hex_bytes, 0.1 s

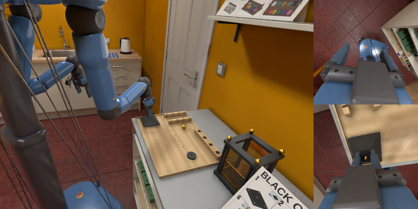R -7 597 953, 20 98 7, 31 0 -95, 29. L -447 513 1037, 10 98 18, 86 0 -51, 94. Base. Camera 671, 3 48 88, 100 -6 0

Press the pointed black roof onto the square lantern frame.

8228017A6800800800FEC800800800800800800000800800800
